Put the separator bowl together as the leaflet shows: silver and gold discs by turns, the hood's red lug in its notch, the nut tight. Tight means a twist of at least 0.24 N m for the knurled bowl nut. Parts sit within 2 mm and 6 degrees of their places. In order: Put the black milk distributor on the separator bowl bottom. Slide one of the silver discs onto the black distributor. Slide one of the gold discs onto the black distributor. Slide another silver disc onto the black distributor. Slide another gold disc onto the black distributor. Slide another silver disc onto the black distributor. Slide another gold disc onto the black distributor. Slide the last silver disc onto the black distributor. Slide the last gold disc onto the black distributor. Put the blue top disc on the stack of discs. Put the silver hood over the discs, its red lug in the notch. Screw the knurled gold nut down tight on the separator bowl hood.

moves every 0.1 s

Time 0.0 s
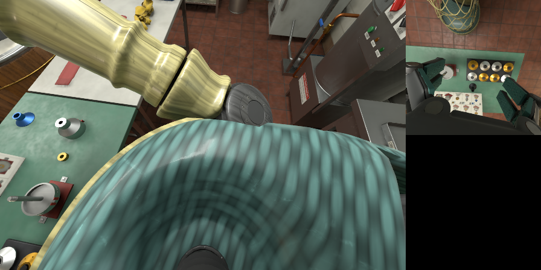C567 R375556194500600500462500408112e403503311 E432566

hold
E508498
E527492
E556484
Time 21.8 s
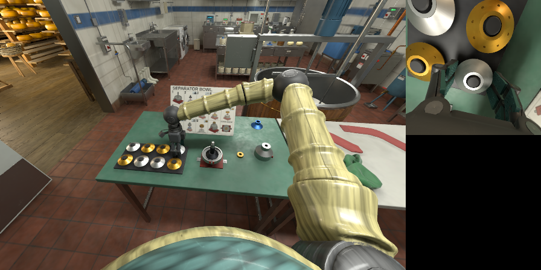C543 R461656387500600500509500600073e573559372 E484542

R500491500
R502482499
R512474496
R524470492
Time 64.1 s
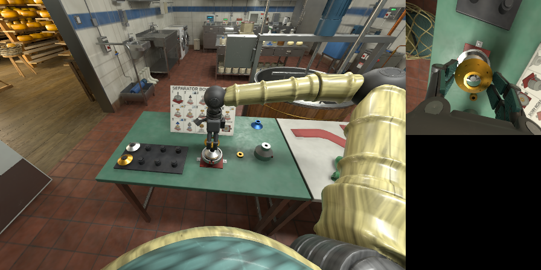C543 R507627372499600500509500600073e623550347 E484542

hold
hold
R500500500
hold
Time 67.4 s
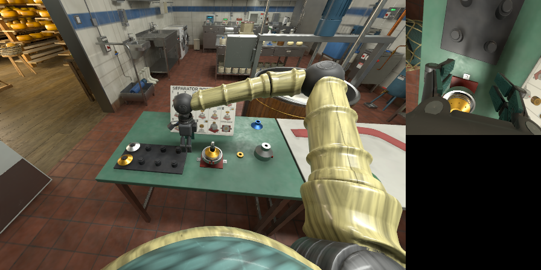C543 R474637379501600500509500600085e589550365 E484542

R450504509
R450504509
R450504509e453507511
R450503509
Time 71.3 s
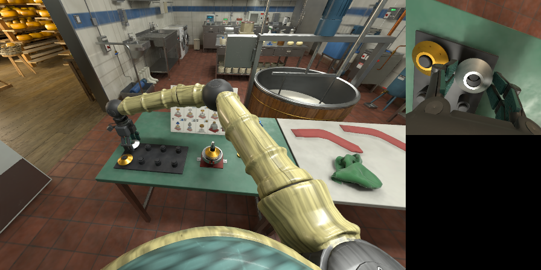C543 R396650394499600500509500600073e511566370 E484542

R536484494
R545486492
R548487491
R548488491
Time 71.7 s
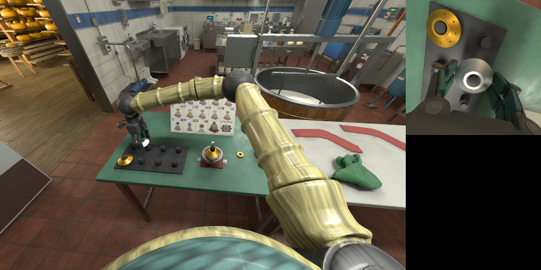C543 R414644391499600501509499600073e530558373 E484542

R549488492
R550488491
R549488491
R549488491
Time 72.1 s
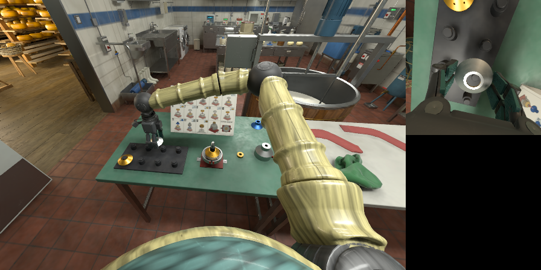C543 R435639386499600500509500600073e551553373 E484542

R549488492
R549488491e548493492
R549488491500500499500e548494490
R549488491e548495488
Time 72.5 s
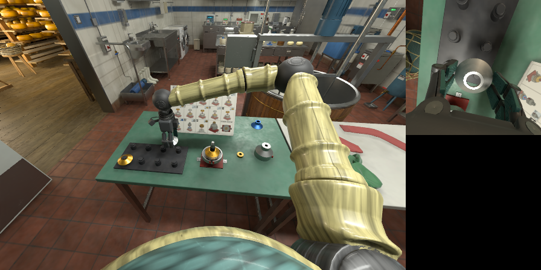C543 R457633382499600501509499600073e574548369 E484542

R549488491
R549488491
R549488491
R548488491
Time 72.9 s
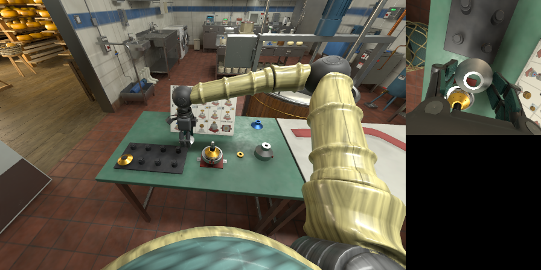C543 R478628378499600501509499600073e595546362 E484542

R549489491e547502478
R549490491e547505476
R548495491e545507475
R543500492e540507476
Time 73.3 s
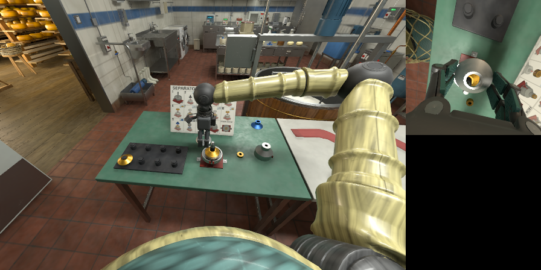C543 R500624374499600501509499600073e616548351 E484542

R529507495e524509485
R514512498
R504509500
hold
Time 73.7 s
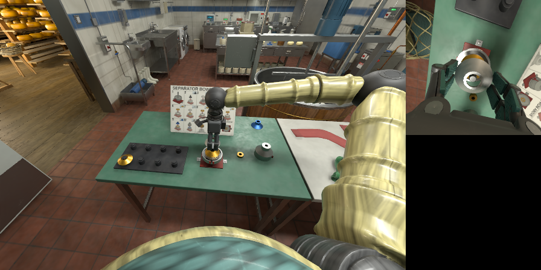C543 R508628372500600500509500600073e624551346 E484542

hold
hold
hold
hold
hold
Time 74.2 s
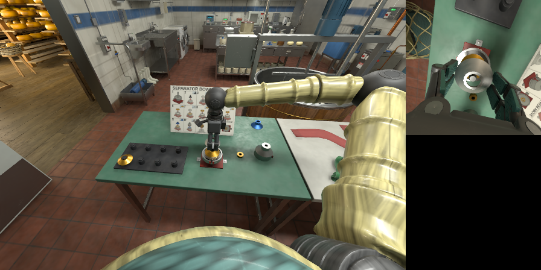C543 R508628373500600500509500600073e624551346 E484542

R499506499
R500513499
R502519499
R502523500
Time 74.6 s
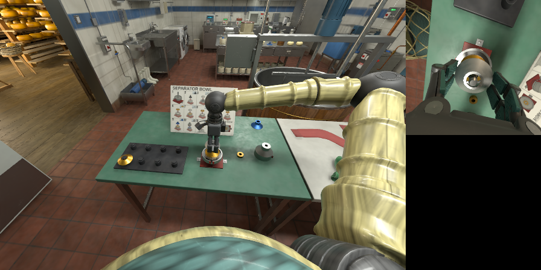C543 R508633372500600500509500600073e624553347 E484542

R501521500
R499515500
R499512499
R500512499500500500511
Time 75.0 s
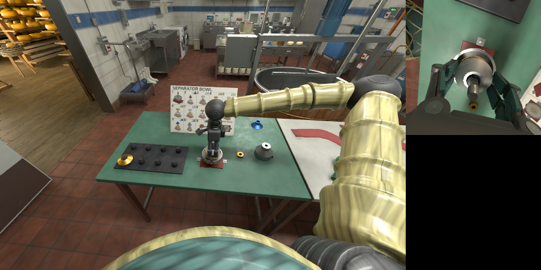C543 R509641372500600500509500600073e623556348 E484542

R500508499
hold
hold
hold
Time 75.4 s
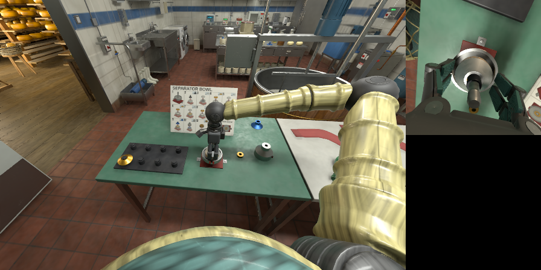C543 R509643372500600500509500600085e623556349 E484542

hold
hold
R500491500
R499483500
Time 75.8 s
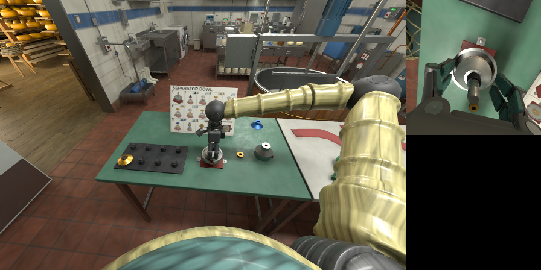C543 R509640372500600500509500600085e623556348 E484542

R496482500
R491486500e492497504
R479491500
R466496499
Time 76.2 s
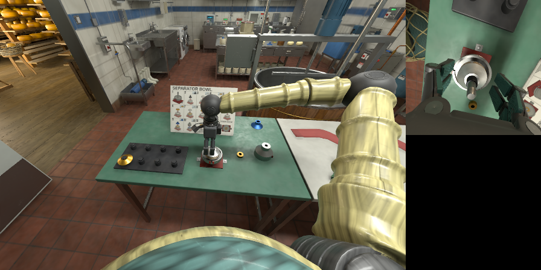C543 R502635372499600500509500600085e619553350 E484542

R455500498
R449503498
R447504498e448497525
R447504499e447501523
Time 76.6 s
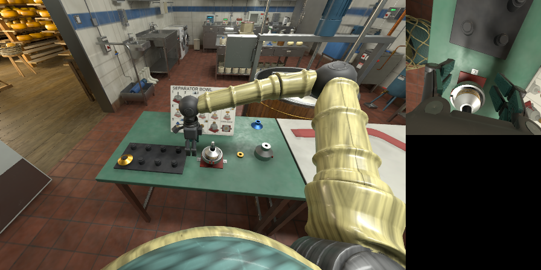C543 R480636372500600500509500600085e599550361 E484542

R447504499e447501520
R447504498e448501517
R447503498
R447504498
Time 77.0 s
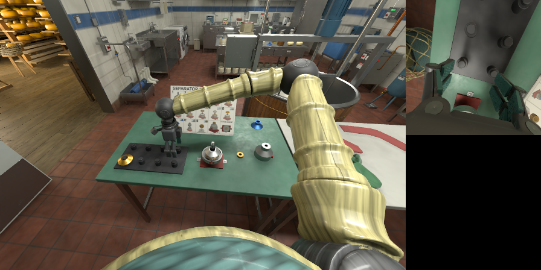C543 R456638372500600500510500600085e575550369 E484542

R447504498
R447504499
R448503499e450507505
R447503499
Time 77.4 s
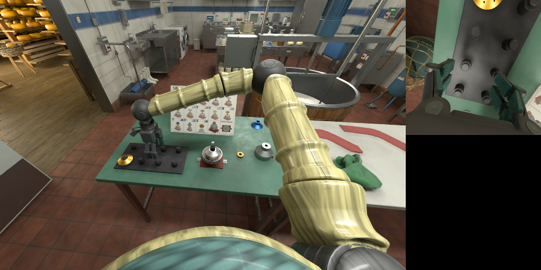C543 R433639371500600500510500600085e552551373 E484542

R447504499
R447504499
R447504499
R448504499
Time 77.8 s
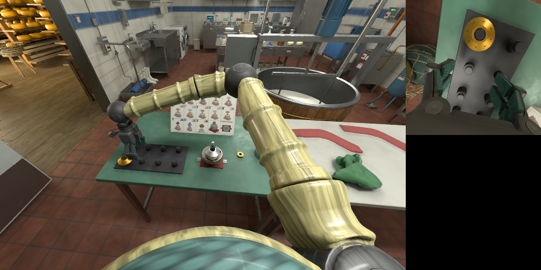C543 R410641371500600500509500600085e528554372 E484542

R449505499
R453506499
R467509500
R483511500
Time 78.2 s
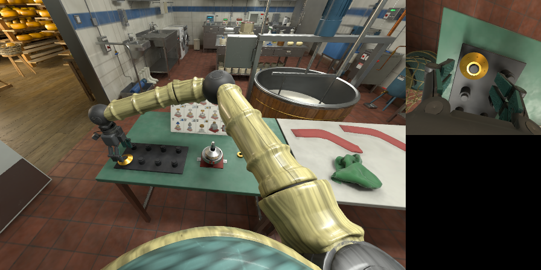C543 R392645371501600500509500600085e510558369 E484542

R495508501
hold
R500500499
R499499499
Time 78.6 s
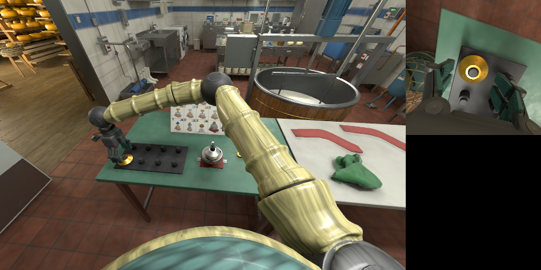C543 R391646371500600500509500600085e508560369 E484542

R500499501
R501500501
hold
hold
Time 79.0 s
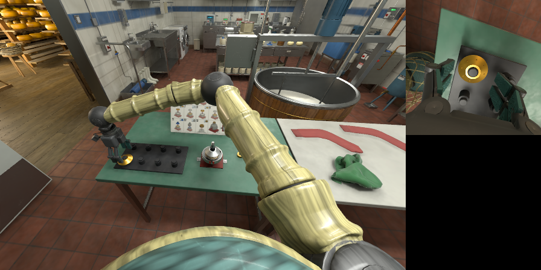C543 R392646371500600500509500600085e508560369 E484542

R499507500
R499515500
R500521499
R500521499
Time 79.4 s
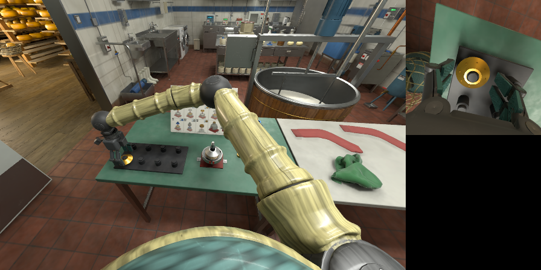C543 R391652371500600500510500600085e507563369 E484542

R500515500
R500507500500500500484
hold
hold
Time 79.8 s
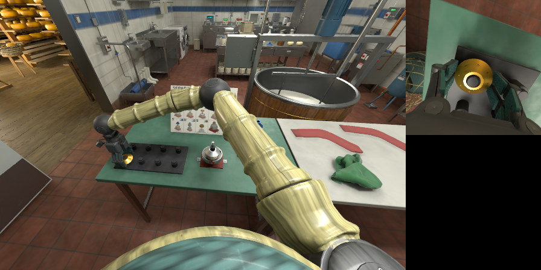C543 R391656371500600500509500600073e506565369 E484542

R500499500
hold
R500499500500500500492
hold
R500498500e501504501
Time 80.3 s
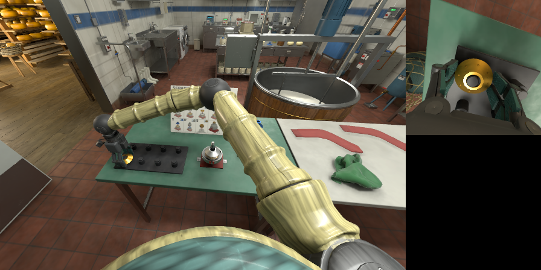C543 R391656371500600500509500600073e507565369 E484542

R500492499e503500501
R502486500e503492500
R511481500
R523480500
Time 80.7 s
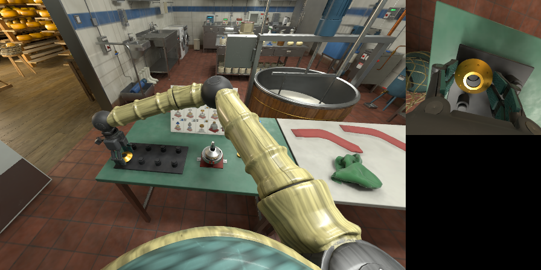C543 R394650371500600500509500600073e510562370 E484542

R536482502
R545486501
R549487501
R549488501
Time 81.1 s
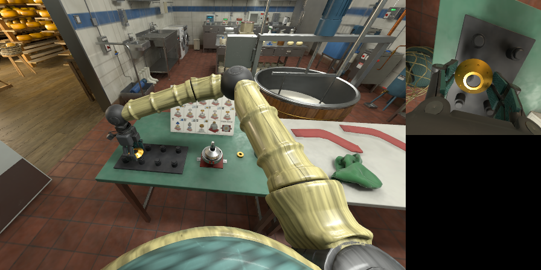C543 R412644371499600501509499600073e528555372 E484542

R550488502
R550489501e548491501
R550488501e548492499
R550488501e549493497
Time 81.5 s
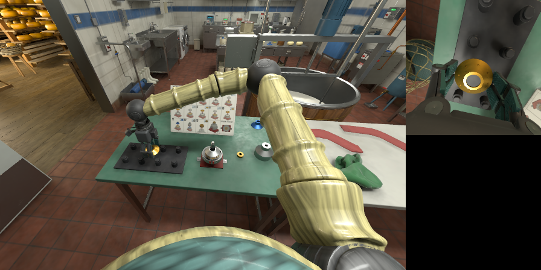C543 R431639371499600501509500600073e550550373 E484542

R550488501e550493495
R550488502e549494493
R549488502
R549489501
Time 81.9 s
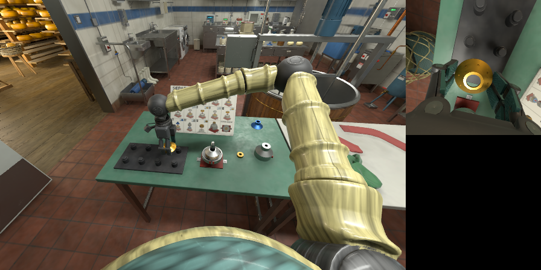C543 R456633372499600500509500600073e572548369 E484542

R550488501
R550488502
R550488502e549500482
R550488502e549502480
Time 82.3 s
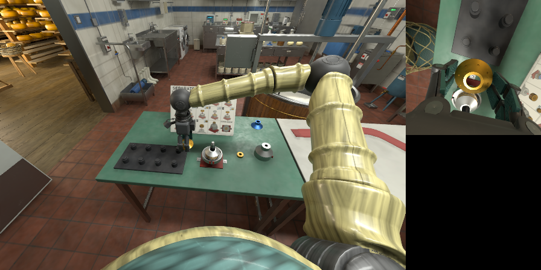C543 R478628372499600500509500600073e595546362 E484542

R550490501e548503478
R550491501e546505476
R548495501
R544500501
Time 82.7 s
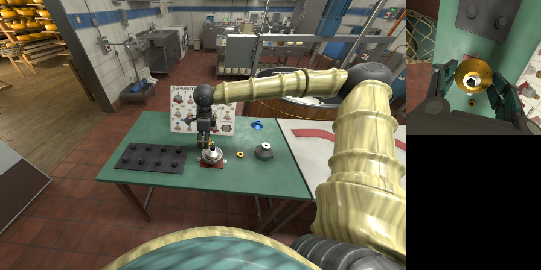C543 R499624372499600500509500600073e616548351 E484542

R529507501
R514511501
R504509501
hold
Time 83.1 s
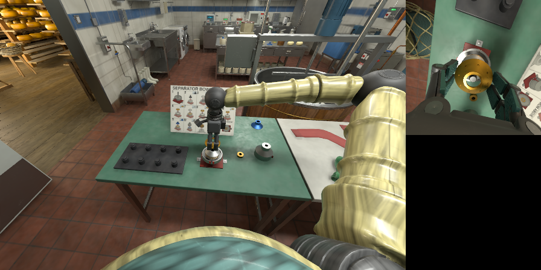C543 R508628372500600500509500600073e624551346 E484542

hold
hold
hold
hold
hold
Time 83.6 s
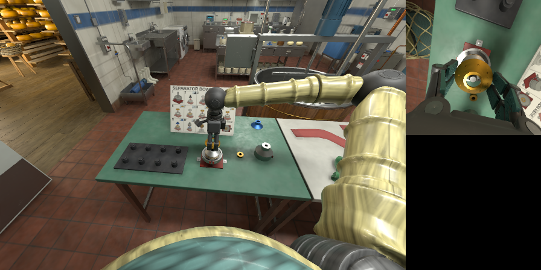C543 R508628372500600500509500600073e624551347 E484542

R499505499
R500512499
R501519500
R501523500
